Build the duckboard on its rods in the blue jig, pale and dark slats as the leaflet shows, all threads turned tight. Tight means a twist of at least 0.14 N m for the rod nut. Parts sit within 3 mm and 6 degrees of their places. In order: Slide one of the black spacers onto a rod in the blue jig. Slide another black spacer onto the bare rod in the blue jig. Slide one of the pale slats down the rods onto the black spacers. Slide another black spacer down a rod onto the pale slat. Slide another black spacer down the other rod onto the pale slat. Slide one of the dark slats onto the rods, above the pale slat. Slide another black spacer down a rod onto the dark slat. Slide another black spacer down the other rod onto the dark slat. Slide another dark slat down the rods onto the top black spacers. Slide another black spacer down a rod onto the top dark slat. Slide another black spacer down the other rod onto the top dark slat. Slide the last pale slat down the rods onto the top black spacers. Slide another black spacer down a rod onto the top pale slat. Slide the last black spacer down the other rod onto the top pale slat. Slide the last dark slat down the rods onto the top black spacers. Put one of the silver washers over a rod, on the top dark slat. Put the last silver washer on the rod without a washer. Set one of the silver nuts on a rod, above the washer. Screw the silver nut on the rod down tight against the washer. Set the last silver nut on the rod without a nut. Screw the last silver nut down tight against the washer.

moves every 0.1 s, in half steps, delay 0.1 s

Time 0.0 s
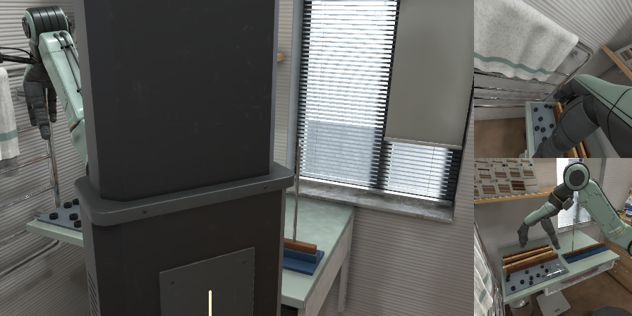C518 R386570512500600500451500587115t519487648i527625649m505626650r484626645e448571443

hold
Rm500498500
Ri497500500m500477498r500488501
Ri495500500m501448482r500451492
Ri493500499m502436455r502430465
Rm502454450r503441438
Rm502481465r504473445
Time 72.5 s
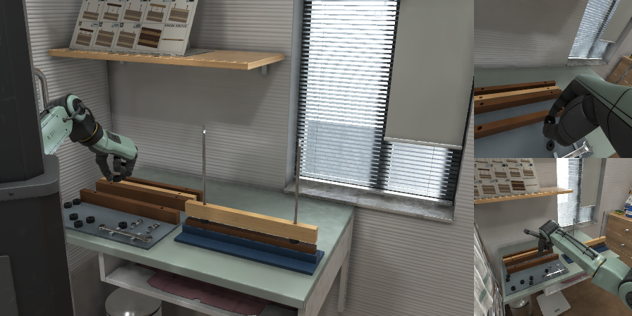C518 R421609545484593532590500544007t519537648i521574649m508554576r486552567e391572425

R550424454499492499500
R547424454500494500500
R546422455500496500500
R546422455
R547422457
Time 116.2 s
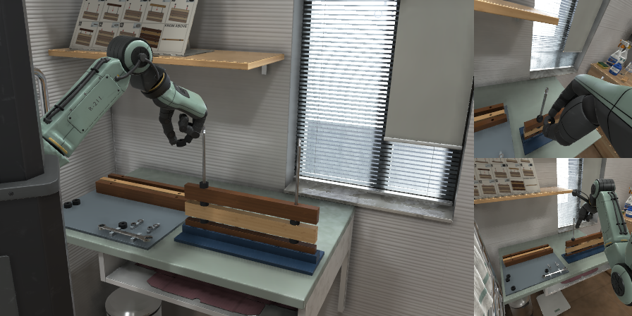C518 R471575513487593534594500534000t520544647i522566648m509554576r487552567e397572435

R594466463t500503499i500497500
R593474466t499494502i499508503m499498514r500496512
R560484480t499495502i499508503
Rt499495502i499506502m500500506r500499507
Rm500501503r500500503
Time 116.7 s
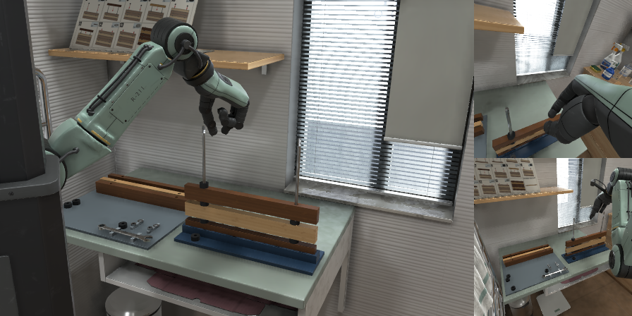C518 R490569506487593534594501534002t520541648i522572650m508552588r487548578e411570441

R497500500500500500500t500499500
R496514501500504500500t500496500i499504500
R490536507500510500500t500492500i499507500
R482562513500518500500t500490500i499510500
R475580517500524500500
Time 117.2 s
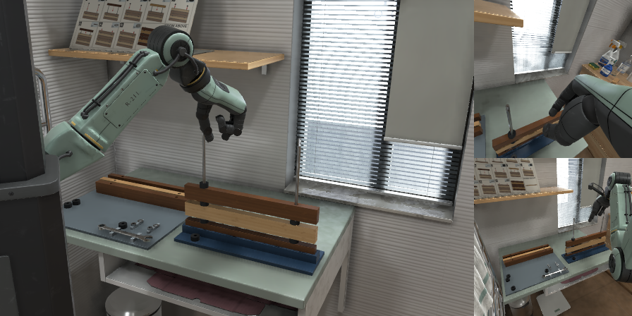C518 R488574507489593535596501529010t519535649i521577650m508553590r487548579e407571439

R470588517501526499500
R471592519500528497500
R472594517499528499500
R474592516500528500500
R475592517501530499500
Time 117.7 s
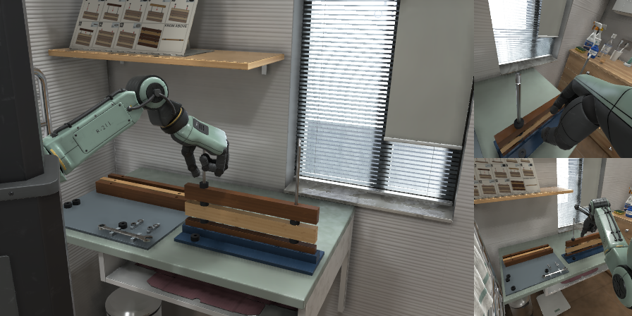C518 R481599512498593536600501504019t519530649i520583650m508553590r487548579e393572431

R474592519501530499500
R474592516500528500500
R475592515500528500500
R478586515500526500500
R481576515500524500500
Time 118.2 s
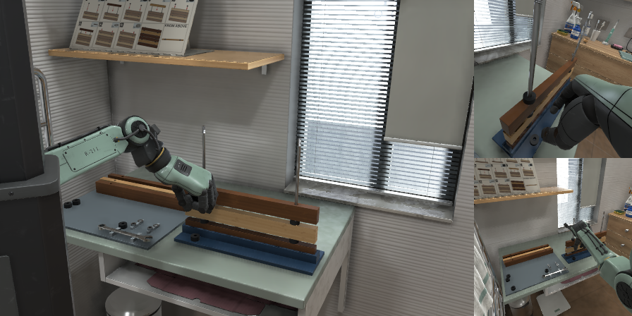C518 R475625517508593535597500477019t519530649i520583650m508553590r487548579e391572429

R485558511500520500500
R487540507500514500500
R493522504
hold
hold
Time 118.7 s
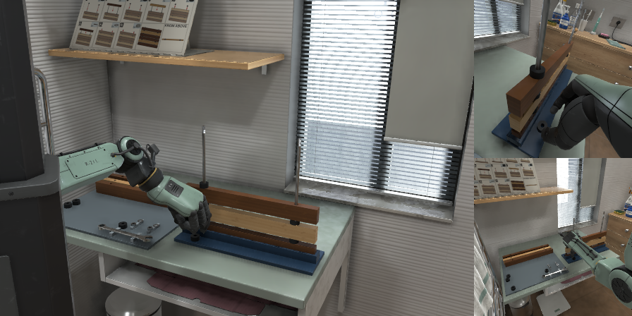C518 R472637519513593534593500464019t519530649i520583650m508553590r487548579e393572433

R501514510
R502528517
R501526513
R501520507t500502500i500497500
R500516503t500506500i500494500
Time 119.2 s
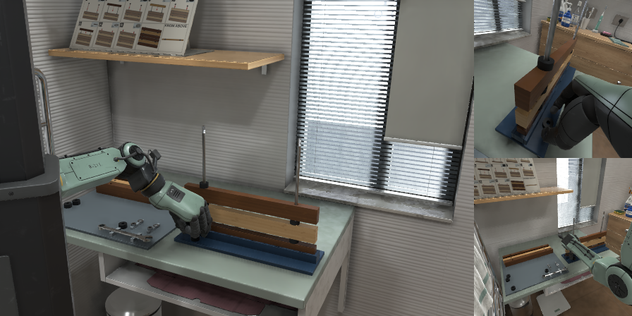C518 R472642522513593533593500464019t519530649i520583650m508553590r487548579e395572435

R499514499i500494500
Rt500505500i501494500
R500502500t500504500i501494500
hold
Rt500501499i500497499
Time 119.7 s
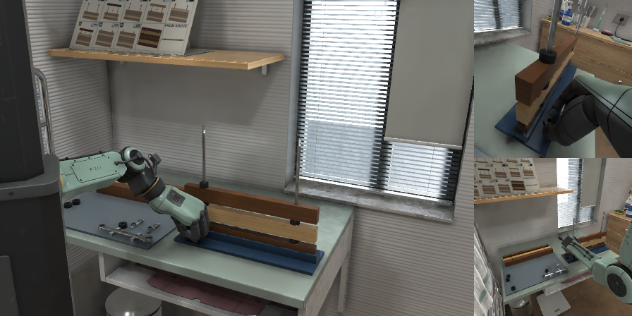C518 R472644522513593534593500464008t520536649i521575651m508553590r487548579e395572436

Rt501505499i501494498m500500498r500500498
Rt501508498i501491497m500499496r500500496
R500496500t500505499i500496499
R498470491i500497499m500500496r500500496
R499442482m500500496r500500497
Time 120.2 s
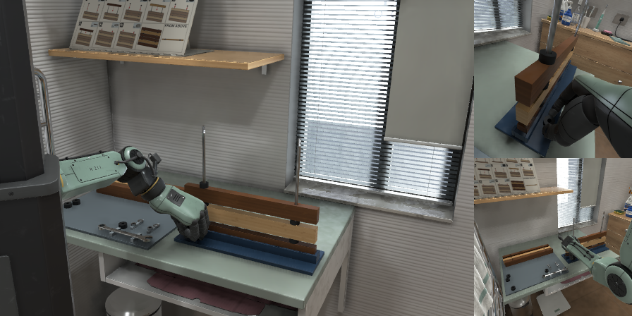C518 R472641521513593534593500464008t520536649i521574650m508552586r487548575e394572435

R515426470m500500496r500501497
R533420462499498501500t501506499i501494499m500500496r500501498
R547420460500496500500t501507498i501493498m500500497r500501498
R554424458500494500500i501492498m500500497r500501497
R557428456500494500500t500509498m500500497
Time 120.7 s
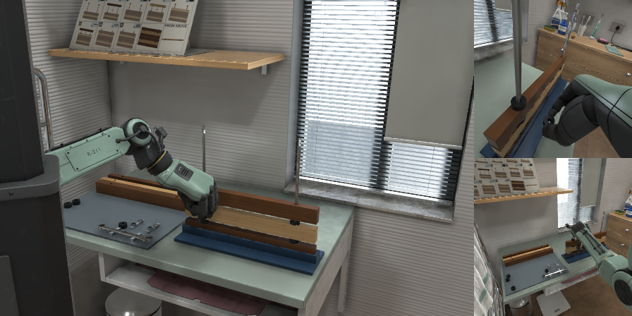C518 R480622512512593534594500466007t520537649i521573650m508552580r487550571e392572430

R556426454500496500500i501491497m500501497r500501497
R554426453499496499500t501510497
R556428451499494499500t501511497i502490497m500501498r499501498
R555430450499492499500
R555430450499492499500
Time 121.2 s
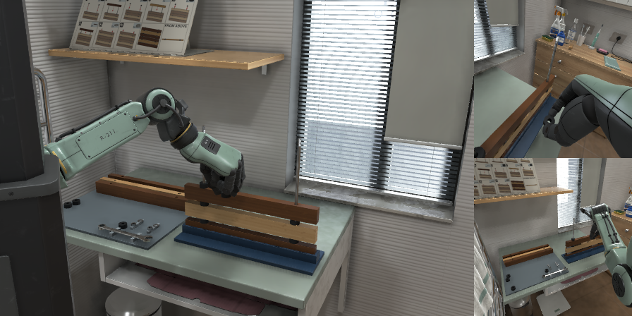C518 R495602499509593535596501472007t519537648i521573650m508554576r486551568e393572432

R559430454500492500500
R563430462500488500500
R566432477499486499500
R570436493499484499500
R572440510500480500500
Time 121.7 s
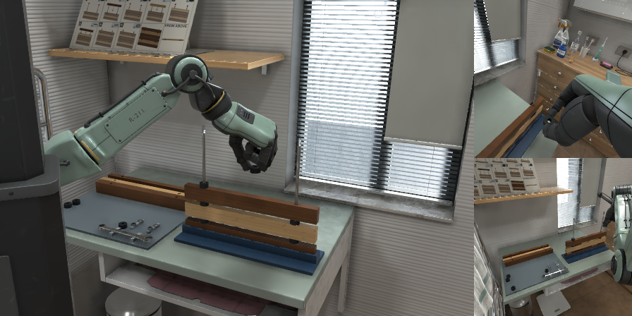C518 R514581489505593536599500486007t519537648i522573650m508554576r486551567e411570439

R574444522500478500500t501509498i500492498
R571448527499478499500t502510498i501491498
R567452528499478499500t501509498i501492498
R551462523500484500500t501510497i501490497
R533474516500490500500
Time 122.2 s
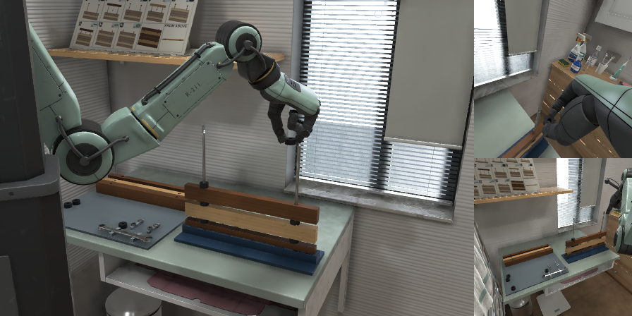C518 R532568496497594535600501506007t520537649i521574650m508554576r486551567e435562446

R514486506501494499500t501508498i502491498
R503496500t501505499i501495499
Rt500504499m500500502r501500502
R500500500m500500503r501499503
R500500503m500499504r500499503
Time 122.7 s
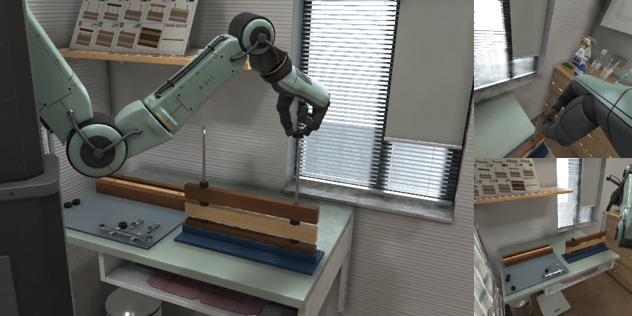C518 R534566496497593536600500509008t520536649i521574651m508554577r487551569e437561446

R502502514i500495499r500499502
R506504524
R509504527
R506504524
R502506514
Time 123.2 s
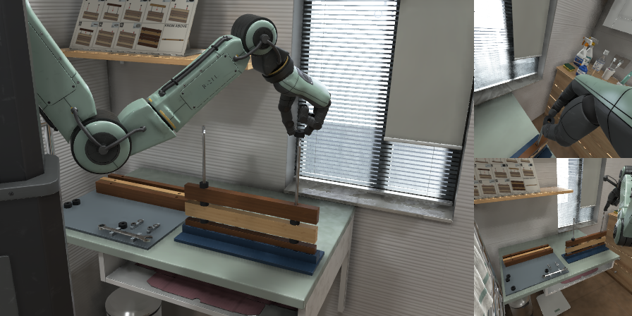C518 R535567501497593536600500509008t520536648i521574651m508553580r487550571e438560448

R500508503
R499512499
R499520499
R500544500
R500570500
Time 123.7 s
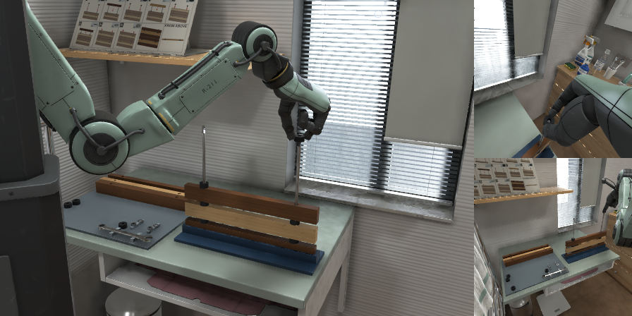C518 R536573502497593536600500509008t520536648i521574651m508553580r487550571e436561448

R500592500t500505499i501494498r500500501
R500604500t500507499i501493498
R500608500t500508498m500501499r500501499
R499604499t501509498i501492498m500501498r500501497
R499584499t501510497i501491497m500501497
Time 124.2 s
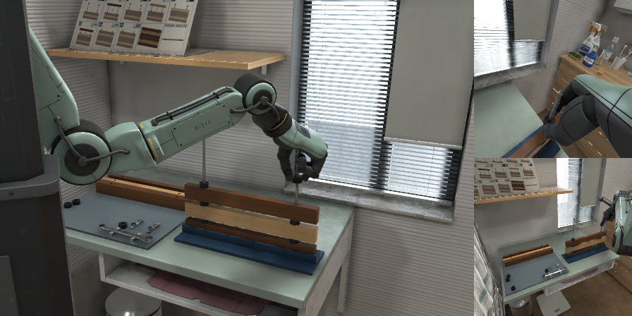C518 R536598503496593535600501509007t520537649i521573650m508553579r487551571e430564445

R499562499t501508498i501493498m500500498
R500532500t500502499i500498499m500500501r500500501
R500512500t500499500i500501500r500500502
hold
Rt500499500i500501500
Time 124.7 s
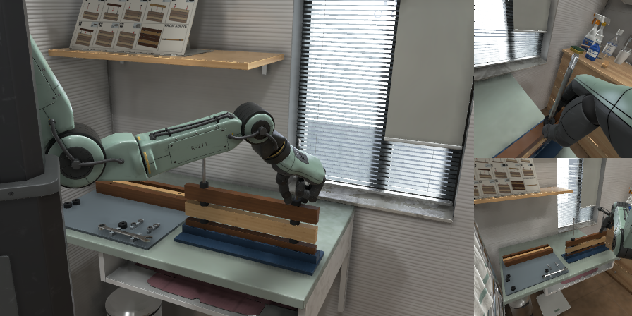C518 R536610502497593536600500509009t519536648i521575650m508554579r487551570e428565444

Rt500499500
Rt500497500i499503500
Rt500494500i499507500m500500502r500499503
Rt500494500i499507500m500501504r500498505
Rt500497500m500499507r500499506
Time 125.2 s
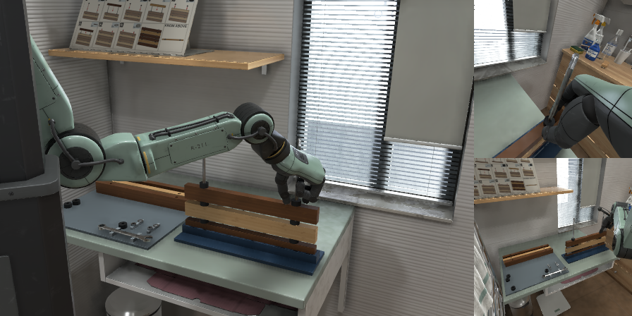C518 R536610503497593536600500508018t519530649i520581650m508554581r487550573e428565444

R500498497r500499505
R502490476m500500503r500499504
R504478448t500502500i500497500m499500504
R494470443500496500500t500505500i501494500
R481466455497492500500
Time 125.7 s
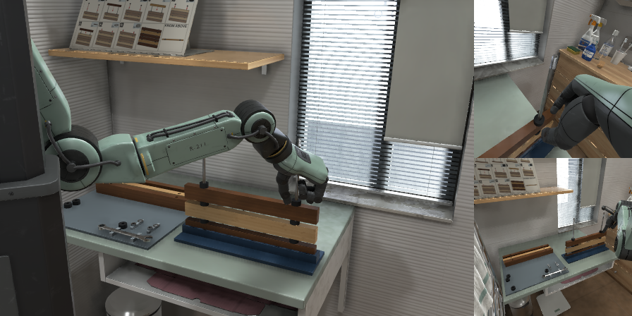C518 R535605494497593536600500510016t519531649i520581651m508553589r487548579e426566441

R458462481493486498500t500504500m500500501
R435456508492478497500i500495499
R424454521492474497500t500499500i500499500
R424456524490474498500t500501500
R432464532490476498500
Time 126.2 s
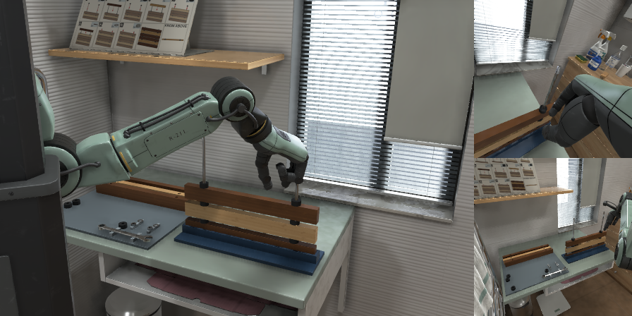C518 R521595494494596529597498526011t519534649i521576650m508553589r487548579e419568439

R442470543493476498500
R451478556493476498500
R459486568493478498500
R467494582493480498500
R476502595494482500500
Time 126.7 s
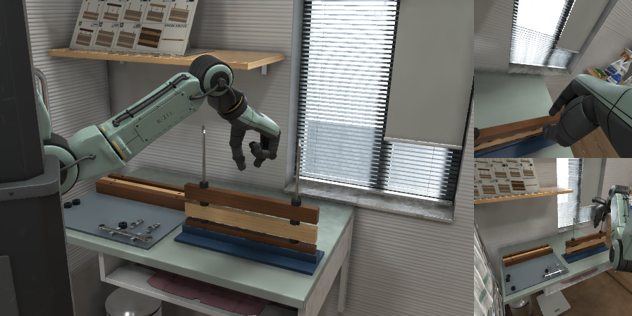C518 R507589508492598520589498546010t520536649i521576650m508553589r487548579e416569442

R483506603496482498500
R483510605496482498500
R479514604494484497500
R473518604494484497500
R463522599497484497500
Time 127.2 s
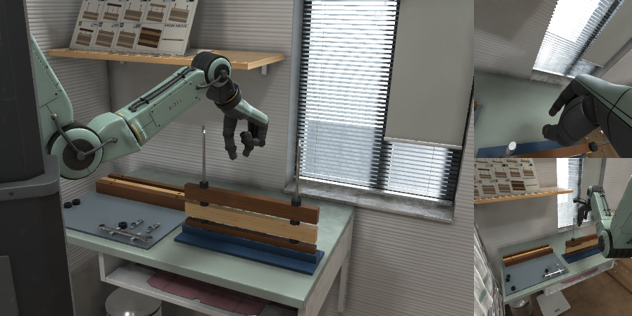C518 R500592539491599511579500561010t520536649i521577650m508553589r487548579e423564457

R453526594497484497500
R447532587496486496500
R440534582497486497500
R432538576497486497500
R425540569497486497500
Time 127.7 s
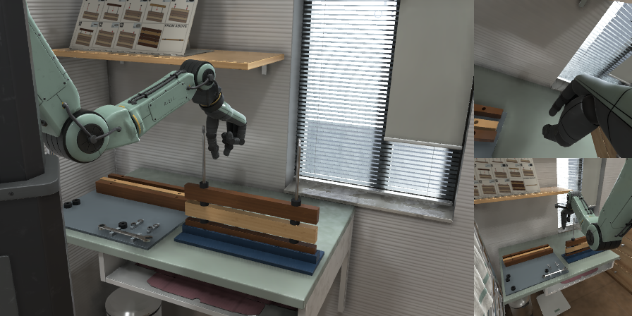C518 R487600561492599506570501571010t520536649i521577650m508553589r487548579e422562466

R422542563496488498500
R422542560497488500500
R421542559499488499500
R421542559497488497500
R421542559497488497500
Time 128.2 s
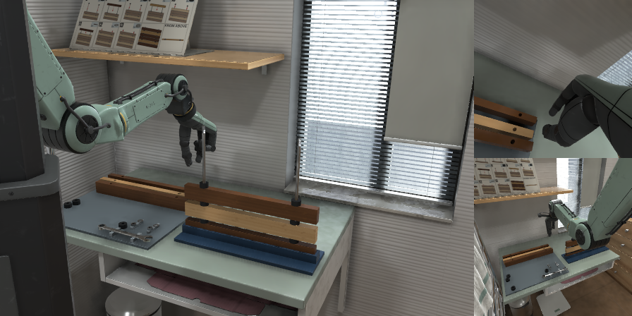C518 R466612578493600501561503579010t520536649i521577650m508553589r487548579e416560474

R420542560499488499500
R420542560496486498500
R421542559496486498500
R424540559499488499500
R427540556499490499500
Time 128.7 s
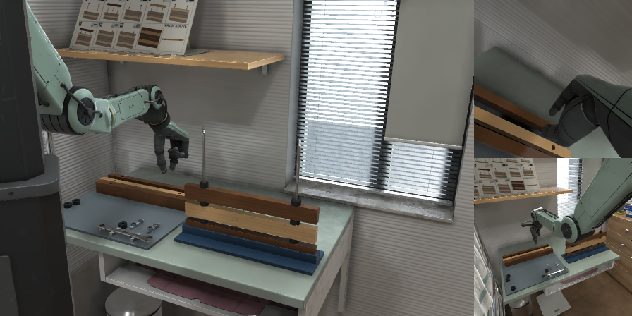C518 R444624595495600495551506586010t520536649i521577650m508553589r487548579e410554486

R439532545499490499500
R456522532499492499500
R478510517
R493502507
hold
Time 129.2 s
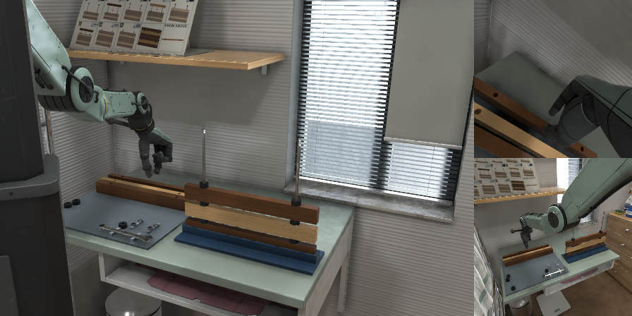C518 R432630604497600493545507589010t520536649i521577650m508553589r487548579e407545499

hold
R499518499
R496534498
R497534500
R500526500t500501500i500497500
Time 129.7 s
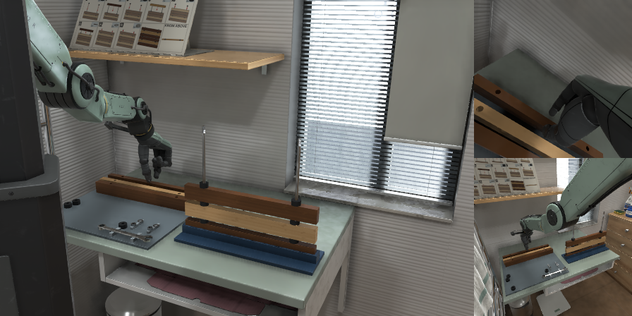C518 R432635604497600493545507589010t520536649i521577650m508553589r487548579e407544500

R501524499t500504500i500494500
R501524499t500504500
R500512500t500504500i500499499
R500504500t500506498i501492497m500500499
Rt501513496i502486496m500500496r500500497
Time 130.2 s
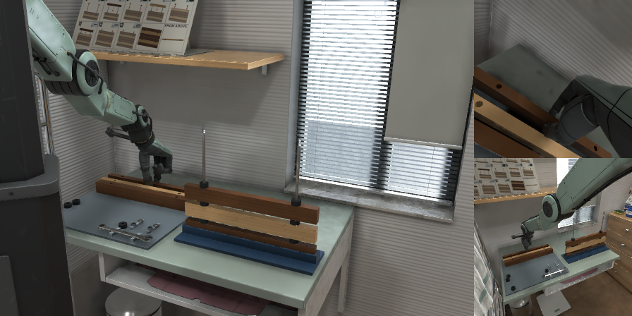C518 R432640604497600494545507589006t519538649i521573650m508553589r487548579e408538506

Rt502518494i503481494r500500496
R500498500m500500496
R500484500m500500496r500500497
R499468499m500500496r500500497
R500458500m500500496r500500497
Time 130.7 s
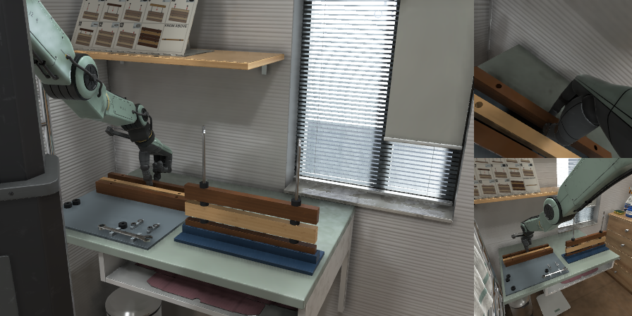C518 R432637604497600494546507589005t520539648i521572650m508553583r487548574e407542502

R499458499m500500496r500501497
R502450493r500501497
R503444486m500500497r500501497
R507448472m500500497r500501497
R511462452
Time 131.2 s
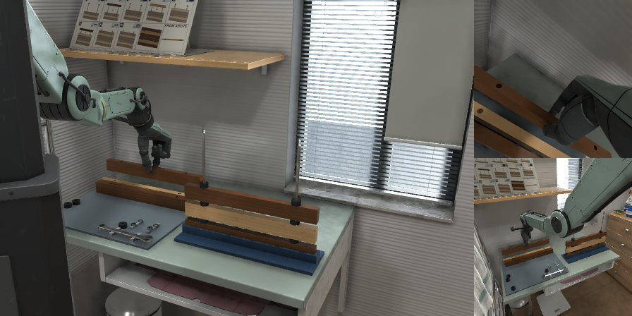C518 R432625602497600494546507589005t520539648i521572650m508553578r487549570e406549494

R513472437500502500500
R517472427m500501499r500502499
R521472419499502501500
R524468413499502501500
R528462409499502501500
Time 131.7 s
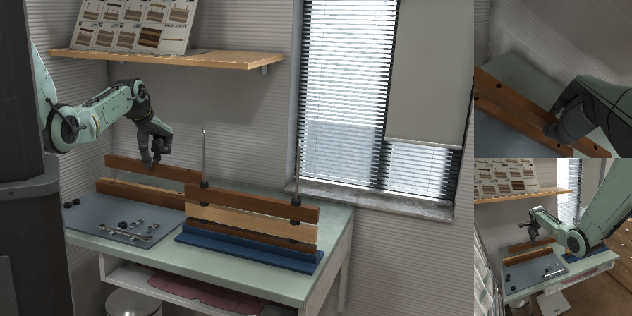C518 R437615580497600495547506588005t520539648i521572650m508554576r487552567e404563472

R534454409
R540448417
R547442427
R555436436
R560430445497498500500
